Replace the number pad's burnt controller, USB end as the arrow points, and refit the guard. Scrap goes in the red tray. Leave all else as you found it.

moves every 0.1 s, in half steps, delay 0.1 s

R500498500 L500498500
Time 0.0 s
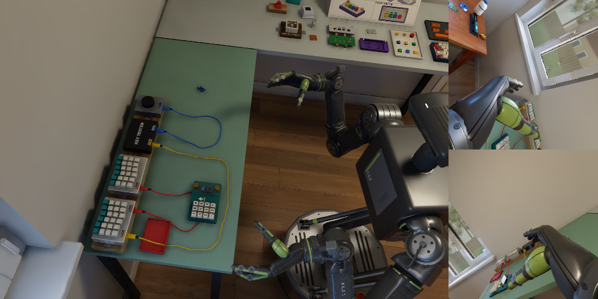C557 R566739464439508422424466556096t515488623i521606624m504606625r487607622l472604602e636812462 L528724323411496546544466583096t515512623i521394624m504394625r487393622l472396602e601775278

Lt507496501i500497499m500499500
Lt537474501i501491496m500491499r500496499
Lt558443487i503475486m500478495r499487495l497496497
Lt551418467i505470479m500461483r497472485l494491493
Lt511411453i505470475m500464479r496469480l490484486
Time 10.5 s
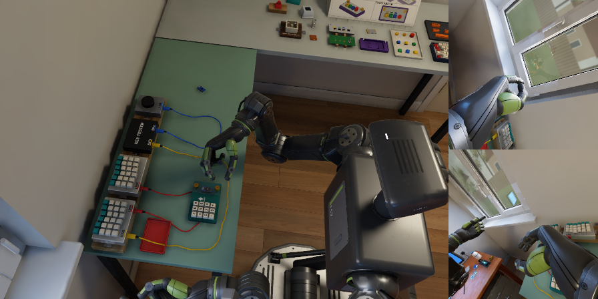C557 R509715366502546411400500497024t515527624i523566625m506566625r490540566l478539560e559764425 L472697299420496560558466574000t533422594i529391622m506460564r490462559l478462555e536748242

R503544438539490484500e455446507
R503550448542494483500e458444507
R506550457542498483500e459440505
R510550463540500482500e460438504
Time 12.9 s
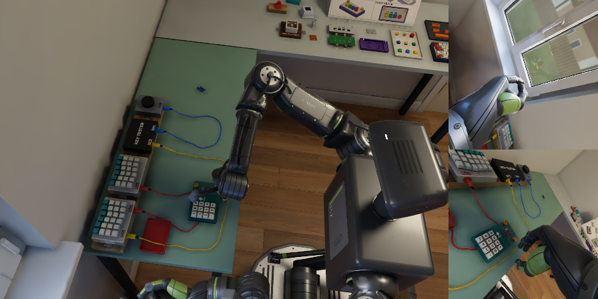C557 R512754377510599494475508597024t515527624i523566625m506566625r490540566l478539560e538681423 L472697299420496560558466574000t533422594i529391622m506460564r490462559l478462555e536748242

R498488540513524509500e511474495
R497488535511520508500e508478496
R499490529508516506500e507484497
R499492522507512505500e506488499
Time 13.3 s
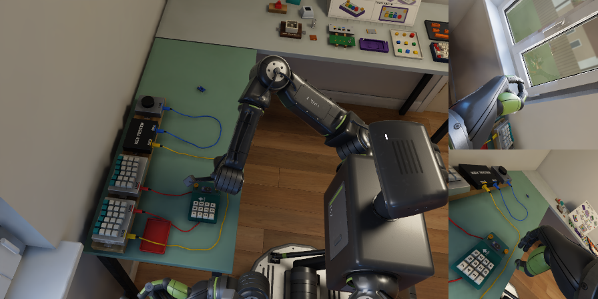C557 R510752387502600502494498600024t515527624i523566625m506566625r490540566l478539560e541675422 L472697299420496560558466574000t533422594i529391622m506460564r490462559l478462555e536748242

R500494514505508503500e504492498
R503496507502504501500
hold
hold
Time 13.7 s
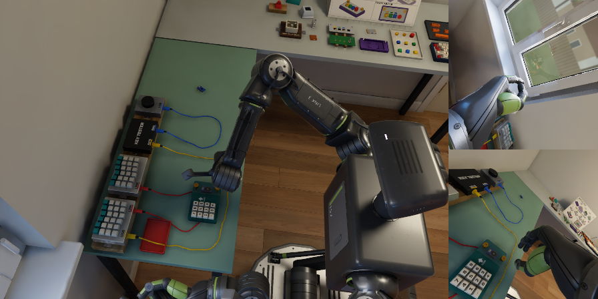C557 R510751390500600505500495600024t515527624i523566625m506566625r490540566l478539560e542673422 L472697299420496560558466574000t533422594i529391622m506460564r490462559l478462555e536748242

R502498501
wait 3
L502500501
L501502506496502499500
L497506510491504496500
L494512515485508494500e497500508
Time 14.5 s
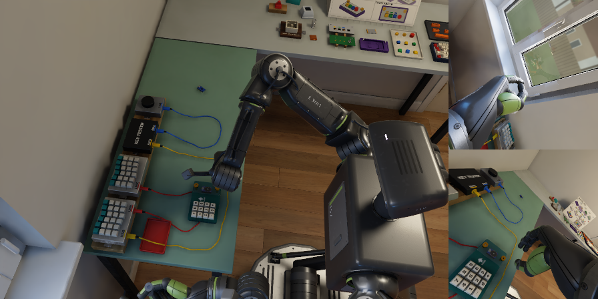C557 R510751390500600505501495600024t515527624i523566625m506566625r490540566l478539560e542673422 L471697299421497561558467574000t533422594i529391622m506460564r490462559l478462555e536748242

L493518520479510492500e496502509
L493524524475514490500e495504511
L492530529471516489500e495502511
L492532531467520488500e493502513
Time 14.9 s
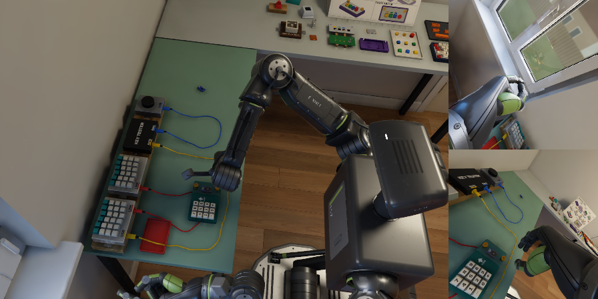C557 R510751390500600505501495600024t515527624i523566625m506566625r490540566l478539560e542673422 L470702303426511566562474574000t533422594i529391622m506460564r490462559l478462555e535748244

L493536537462524488500e491502513
L494542540459528488500e491502516
L497546542457534489500e491502516
L500548544457538489500e490502517
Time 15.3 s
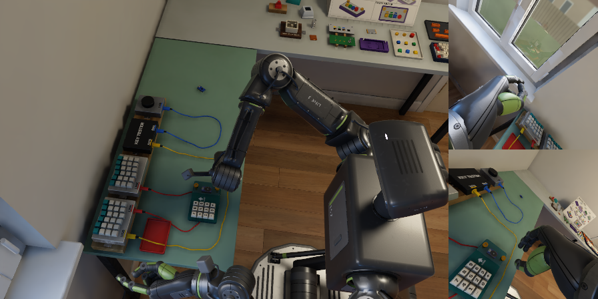C557 R510751390501600505500495600024t515527624i523566625m506566625r490540566l478539560e542673422 L468712311440537571572488568000t533422594i529391622m506460564r490462559l478462555e534748247

L503550544454542489500e489502519
L507550545453546491500e489500522
L511550547453550493500e489500522
L515550545456554496500e489500522
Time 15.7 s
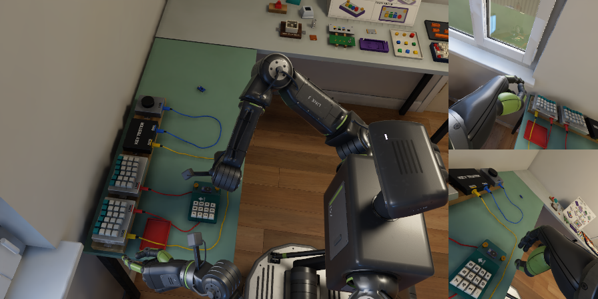C557 R510751390500600505501495600024t515527624i523566625m506566625r490540566l478539560e542673422 L469724320467565568590500544000t533422594i529391622m506460564r490462559l478462555e531749251

L519550543458558497500e489500522
L520546541458562500500e488498523
L521542540462564502500e489498526
L523540536468564504500e490498525
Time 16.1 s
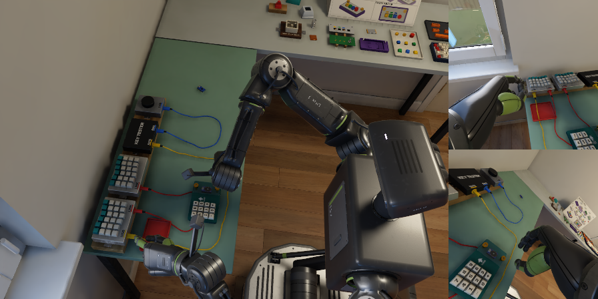C557 R510751390500600505500495600024t515527624i523566625m506566625r490540566l478539560e542673422 L473737329495586551600505501000t533422594i529391622m506460564r490462559l478462555e529748256

L524536535471566506500e490498525
L526532533474566509500e490498525
L524528532479566509500e490498525
L522524528483564510500e491496523
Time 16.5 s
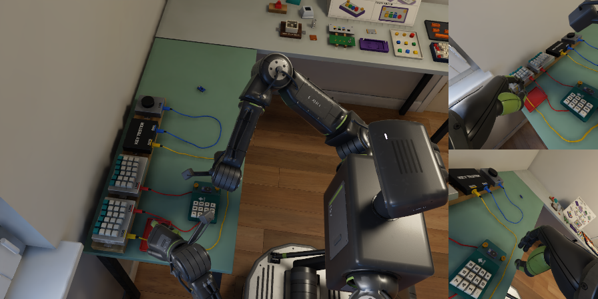C557 R510751390500600505500495600024t515527624i523566625m506566625r490540566l478539560e542673422 L479746336511595528588503452000t533422594i529391622m506460564r490462559l478462555e527748261

L520520527487562511500e491496523
L519518526491560513500e492496521
L519516526495558514500e493498520
L515512523498552513500e493496520
